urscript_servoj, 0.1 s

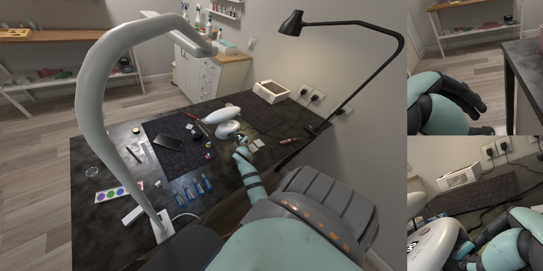R joints -7 9 30 107 -19 -42 136, 385 -580 27, 89 -24 -39, -26 -97 0, 0, tips 13 31 105, 14 47 106, 5 37 58. L joints 5 23 26 127 86 -103 57, 418 311 117, 10 -56 -82, -99 -17 0, 17, tips 13 -24 104, 20 -54 105, 6 -54 106. Torso joints 208. Base. Head -40 41. Camera 142 -55 578, 46 -49 -74, -64 -76 11
servoj([-0.1220, 0.1626, 0.5251, 1.8593, -0.3342, -0.7344, 2.3782]) # right
rq_move(255) # right
set_thumb([0.013, 0.031, 0.105]) # right
set_index([0.014, 0.047, 0.106]) # right
set_middle([0.005, 0.037, 0.058]) # right
servoj([0.0828, 0.4064, 0.4526, 2.2212, 1.4974, -1.7909, 0.9899]) # left
rq_move(201) # left
set_thumb([0.013, -0.024, 0.104]) # left
set_index([0.020, -0.054, 0.105]) # left
set_middle([0.006, -0.054, 0.106]) # left
set_torso([0.208])
set_base([0.000, 0.000, 0.0000])
set_head([-0.7064, 0.7110])

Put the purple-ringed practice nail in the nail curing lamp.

servoj([-0.0832, 0.1733, 0.5293, 1.8259, -0.3373, -0.7391, 2.3719]) # right
set_thumb([0.014, 0.035, 0.104]) # right
set_index([0.014, 0.043, 0.105]) # right
set_middle([0.005, 0.037, 0.059]) # right
servoj([0.0818, 0.4063, 0.4534, 2.2223, 1.4983, -1.7908, 0.9897]) # left
rq_move(200) # left
set_middle([0.006, -0.055, 0.105]) # left
set_base([0.000, 0.000, -0.0003])
set_head([-0.7034, 0.7108])
